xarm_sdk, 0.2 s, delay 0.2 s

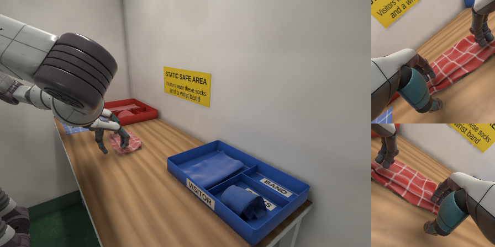R 491 -103 36, 11 0 -99, 99 -6 11, 58, tips 21 19 153, 30 98 155, 6 97 155. L 520 86 37, 11 -2 -99, -97 19 -12, 59, tips 21 -18 153, 30 -97 154, 6 -97 154. Base. Camera 262 -967 477, 56 75 -36, 80 -59 1
right.set_servo_cartesian([491.1, -102.8, 35.5, 173.7, -0.2, 86.7])
right.set_gripper_position(417)
right.move_thumb(21.2, 18.8, 153.4)
right.move_index(29.9, 97.6, 154.7)
right.move_middle(5.6, 97.5, 154.5)
left.set_servo_cartesian([519.6, 86.4, 36.6, -173.3, -0.1, -101.2])
left.set_gripper_position(420)
left.move_thumb(21.2, -18.2, 153.1)
left.move_index(29.8, -97.4, 154.4)
left.move_middle(5.7, -97.4, 154.3)
base.move(0.0, 0.0, 0.0)

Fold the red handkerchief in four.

right.set_servo_cartesian([485.7, -102.8, 35.8, 174.5, -0.3, 86.6])
right.set_gripper_position(416)
right.move_thumb(21.1, 18.9, 153.4)
left.set_servo_cartesian([513.4, 86.2, 37.3, -174.1, -0.2, -101.2])
left.set_gripper_position(423)
left.move_thumb(21.0, -18.0, 152.7)
left.move_index(29.8, -97.8, 154.2)
left.move_middle(5.8, -97.5, 154.2)
